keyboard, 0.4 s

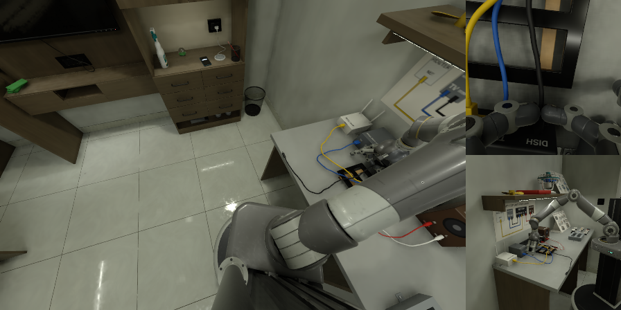R 714 707 363, 4 100 -2, -36 3 93, 0, tips 0 -16 158, 30 95 176, 0 7 160, -30 95 176. Base. Camera 741, 0 86 52, 100 0 0

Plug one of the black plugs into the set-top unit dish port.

> d4 w1 q1 l1 x1
